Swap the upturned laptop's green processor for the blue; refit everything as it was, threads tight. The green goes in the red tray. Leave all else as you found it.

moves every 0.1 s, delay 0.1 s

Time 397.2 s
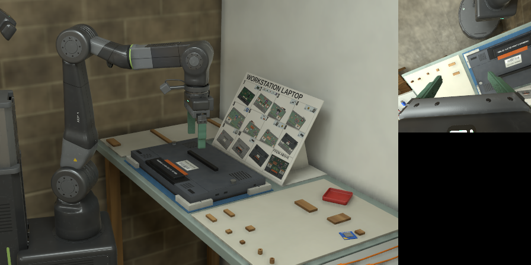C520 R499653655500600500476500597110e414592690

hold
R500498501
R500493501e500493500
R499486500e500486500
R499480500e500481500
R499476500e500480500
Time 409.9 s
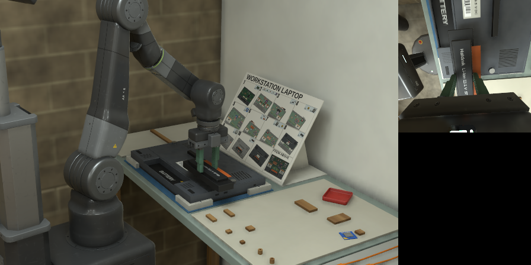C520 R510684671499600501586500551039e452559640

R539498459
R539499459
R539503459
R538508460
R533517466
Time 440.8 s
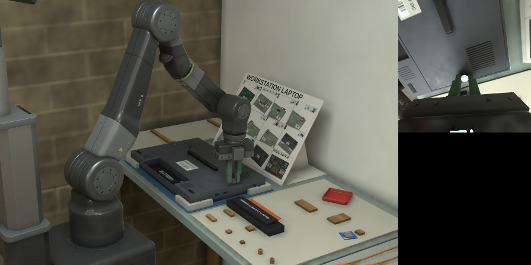C520 R528697682500600500592500540016e472569655

R499500499500440500500
R499500499500440500500
R499499499500440500500
R499499499500440500500
R499498499500440500500
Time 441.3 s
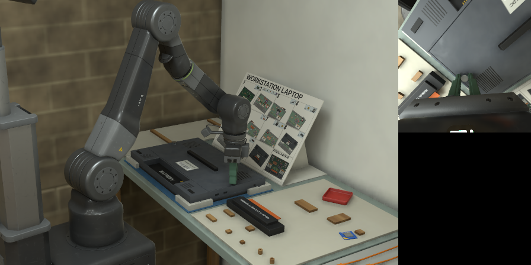C520 R528697682500600500515500599016e472569655

R499498499500440500500
R499498499500440500500
R499497499500440500500
R499497499500440500500
R499497499500440500500
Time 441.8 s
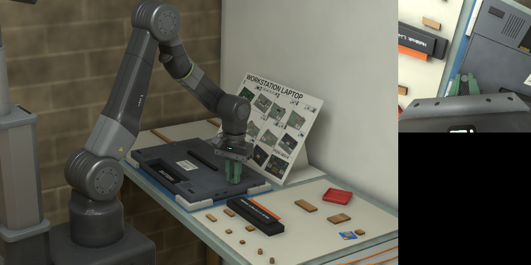C520 R528697682500600500412500547016e472569655

R499497499500440500500
R499497499500440500500
R499497499500440500500
R500497499500440500500
R500499500500440500500
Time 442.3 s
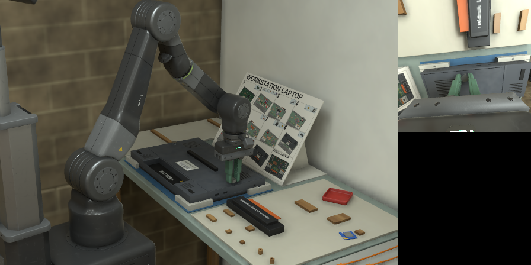C520 R528697682500600500413500450016e472569654

R500500500500440500500
R499500500500440499500
R499499500500444499500
R499499499500465500500
hold
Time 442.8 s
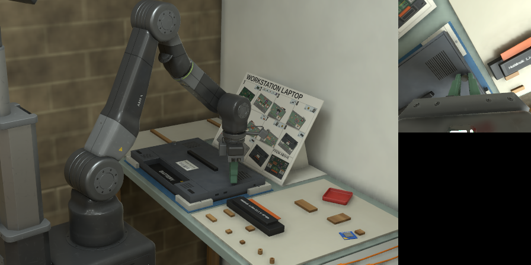C520 R528696682500600500516500401016e472569655

hold
R499499500500500500500
hold
R499501499
R500502499501500500510
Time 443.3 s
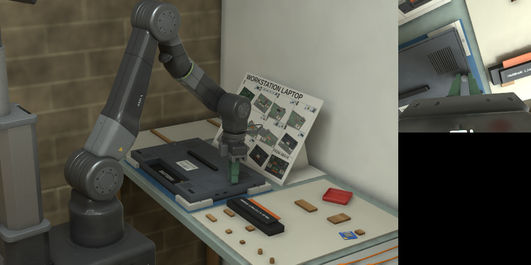C520 R528697682500600500527500404016e472569655

hold
hold
hold
hold
hold
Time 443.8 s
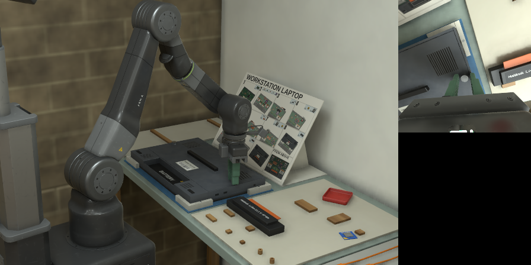C520 R528697682500600500527500404026e473569655

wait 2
R498489501500502500500
R496479504500508500500
R491478513500523500500
R486483522500538500500
R482489528499547500500
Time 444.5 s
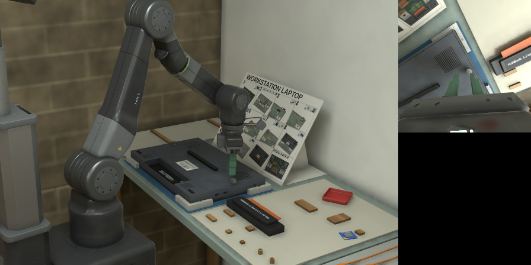C520 R526691684500600500510500401026e468567653

R481494530500551500500
R481497531500552500500
R481498531500552500500
R480499531500552500500
R480499530501553500500
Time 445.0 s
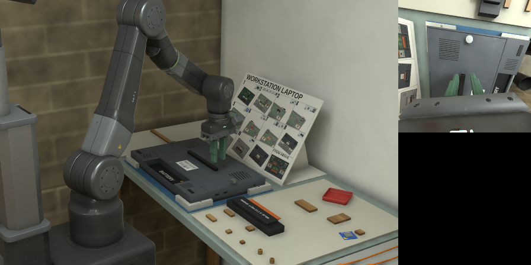C520 R516687703500600499421500439026e463567658

R481499530501553500500
R481499530501552501500
R481499531500552501500
R481500530500553500500
R481500530500553500500
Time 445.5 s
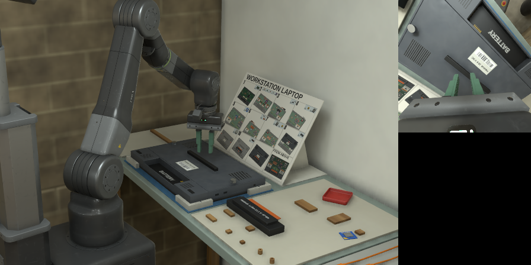C520 R506687720500600499405500532026e459569666

R481499530501552500500
R481499530501552500500
R481499530501553500500
R481499530500553500500
R481499530501552500500
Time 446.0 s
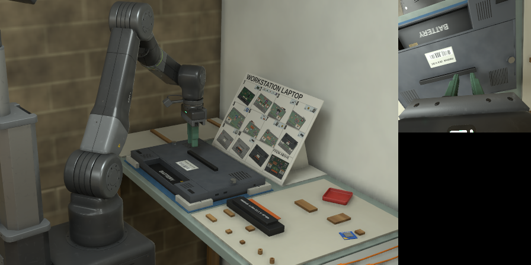C520 R496687737500600500474500597026e454573674

R482500529501552500500
R482499529501553500500
R481500530501553501500
R481501529501551501500
R484502525500546500500
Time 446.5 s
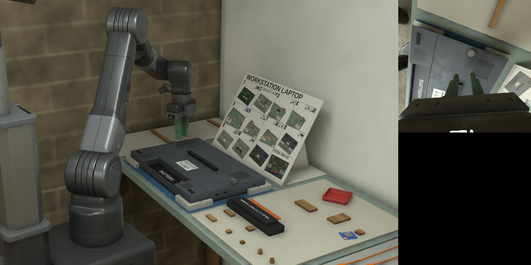C520 R486688754500600500566500575026e450578683

R486502521500538500500
R490502515501528500500
R493502510501519500500
R496503505500512500500
R498504502500507500500
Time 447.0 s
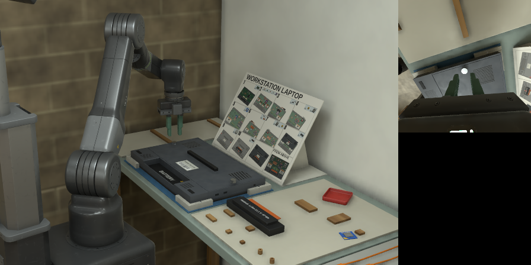C520 R480689763500600500596500529026e448583690

R499502501
hold
hold
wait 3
R501498498
hold
